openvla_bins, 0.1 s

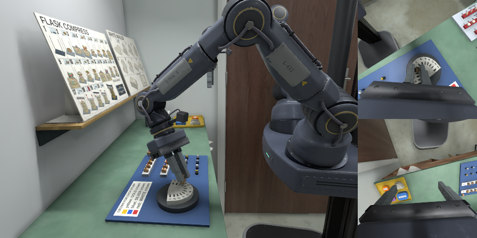R 155 -172 990, 5 96 27, -23 27 -93, 110. L 10 156 556, 41 91 -10, -68 23 -69, 14. Camera 368, -5 -96 -27

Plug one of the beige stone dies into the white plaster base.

128 128 128 128 128 128 255 128 129 128 128 128 128 1
